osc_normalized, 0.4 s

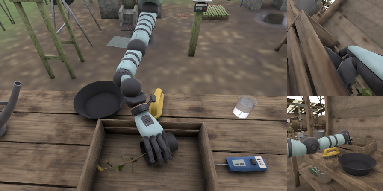R 839 59 54, 42 9 -90, 71 59 39, 96, tips 15 -21 118, 26 110 123, 5 115 121, -17 114 117, -41 109 98. Base. Camera 1127 55 624, -69 -7 -72, -7 100 -4

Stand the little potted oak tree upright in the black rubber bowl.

[-0.006, -0.002, -0.004, 0.017, 0.002, 0.014, -1.00, 0.001, 0.008, 0.000, 0.000, 0.000, 0.000, 0.000, 0.000, 0.000, 0.000, 0.000, 0.000, 0.000, 0.000, 0.000, 0.000, 0.000, 0.000]
